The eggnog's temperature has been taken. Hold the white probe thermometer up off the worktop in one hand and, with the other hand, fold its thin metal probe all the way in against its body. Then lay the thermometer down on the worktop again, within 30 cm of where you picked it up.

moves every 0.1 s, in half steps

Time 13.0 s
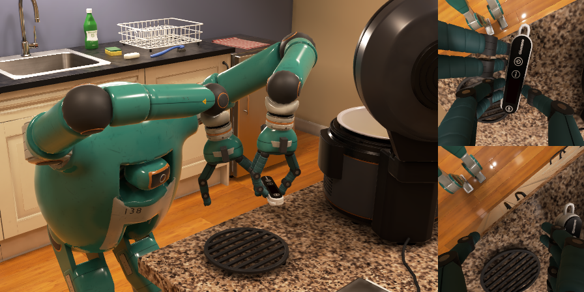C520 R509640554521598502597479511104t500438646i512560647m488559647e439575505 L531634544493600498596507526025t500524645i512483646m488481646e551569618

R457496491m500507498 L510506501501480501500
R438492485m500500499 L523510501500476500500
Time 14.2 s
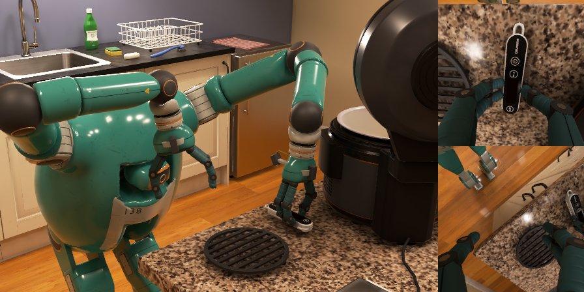C520 R483630542521598502597479511105t500438646i512561647m488561647e410572496 L545652546494600495576508565025t500523645i512482646m488481646e556576621

L500510500
L500506500
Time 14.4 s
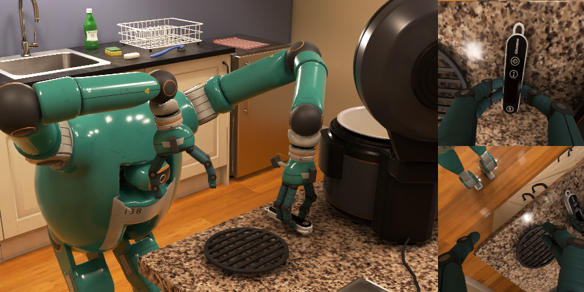C520 R482630542521598502597479511105t500438646i512561647m488561647e410572496 L545653546494600495576508565025t500523645i512482646m488481646e556576621

L500504500
hold
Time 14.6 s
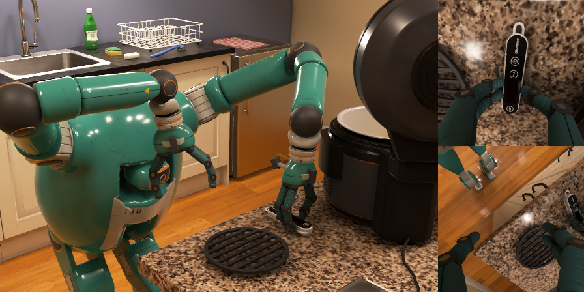C520 R483630542521598502597479511105t500438646i512561647m488561647e411572496 L545653546494600495576508565024t500523645i512482646m488481646e556576621

hold
hold
L500502500
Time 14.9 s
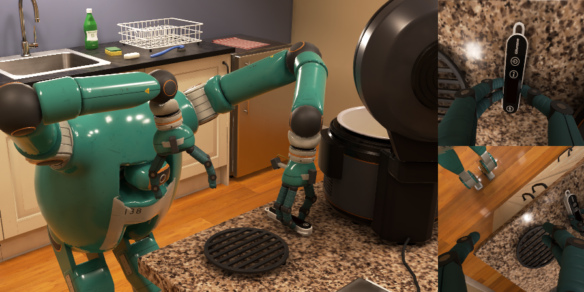C520 R483630542521598502597479511105t500438646i512561647m488561647e411572496 L545653546494600495576508565024t500523645i512482646m488481646e556576621

L500504500
L500500500
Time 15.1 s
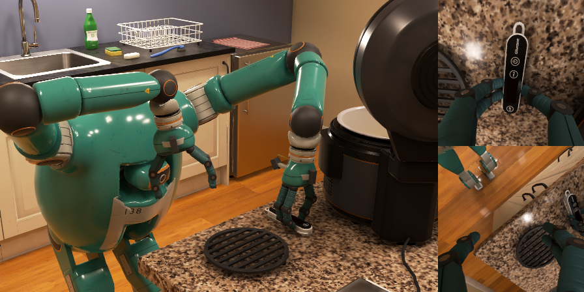C520 R483630542521598502597479511105t500438646i512561647m488561647e411572496 L545653546494600495576508565024t500523645i512482646m488481646e556576620

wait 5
Lt500469486i500520492m500522491
Lt500485495i500509497m500510497
Lt500501500i500500501m500499500
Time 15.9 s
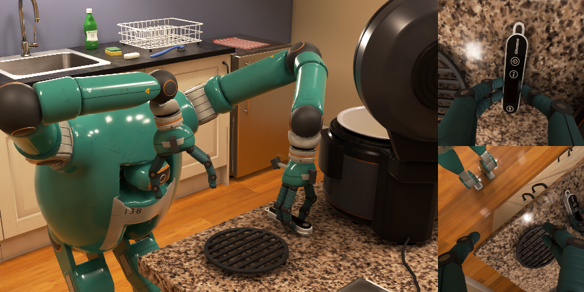C520 R483630542521598502597479511105t500438646i512561647m488561647e411572496 L545653546494600495576508565025t500524645i512481646m488480646e556576621

Lt500502500i500498500m500498500
Lt500503500i500497500m500498500
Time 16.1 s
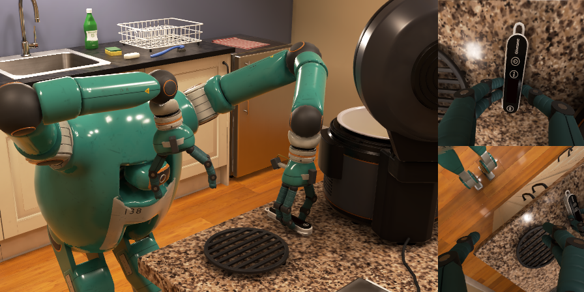C520 R483630542521598502597479511105t500438646i512561647m488561647e411572496 L545653546494600495576508565029t500526645i512480646m488479646e556576621

Lt500503500i500496500m500497500
Lt500506500i500491500m500492500
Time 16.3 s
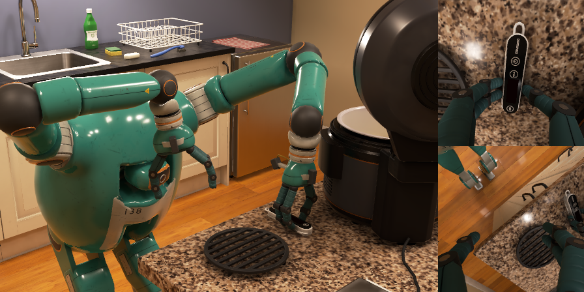C520 R483630542521598502597479511105t500438646i512561647m488561647e411572496 L545653546494600495576508565033t500527645i512478646m488478646e556576621

hold
Lt500503500m500494500
